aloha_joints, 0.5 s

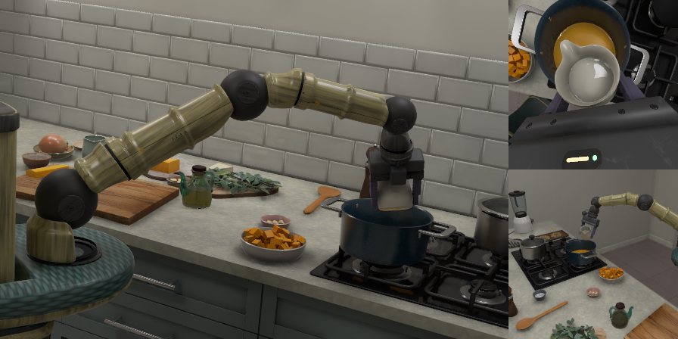R joints 13 53 -20 50 40 69 89, 742 -168 1093, 36 25 -90, 80 -57 16, 77. Torso joints 699. Camera -531 -1431 1595, 56 79 -25, 83 -56 9
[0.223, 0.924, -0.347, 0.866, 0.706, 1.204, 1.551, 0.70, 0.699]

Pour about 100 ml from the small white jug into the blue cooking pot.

[0.240, 1.008, -0.379, 0.685, 0.663, 1.261, 1.604, 0.61, 0.699]
